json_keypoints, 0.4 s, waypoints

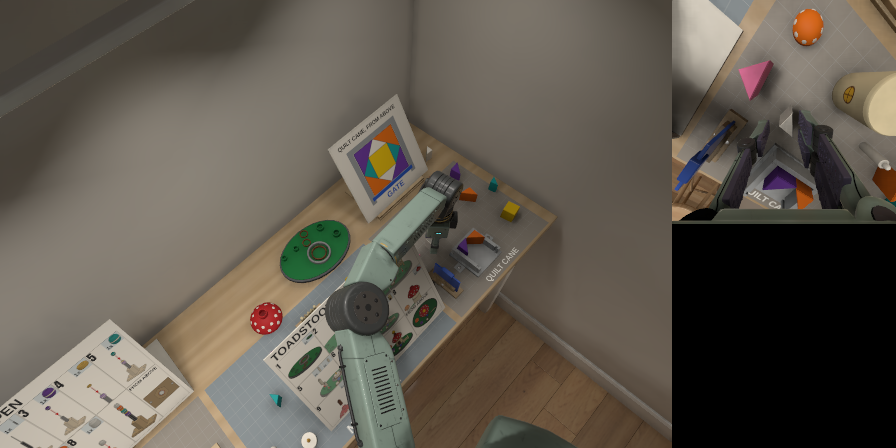R 490 -580 50, 0 1 -100, 48 -88 -1, 37. Base. Camera 288 -38 1119, 37 -36 -86, -81 -58 -11
{"arm": {"points": [490.3, -581.1, 170.1, 476.4, -555.1, 50.4, 503.5, -604.9, 49.8]}, "base": [0.0, 0.0, 0.000]}

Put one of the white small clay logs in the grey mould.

{"arm": {"points": [494.7, -579.2, 168.1, 481.0, -554.6, 48.1, 508.9, -604.0, 48.1]}, "base": [-0.1, -0.2, 0.000]}
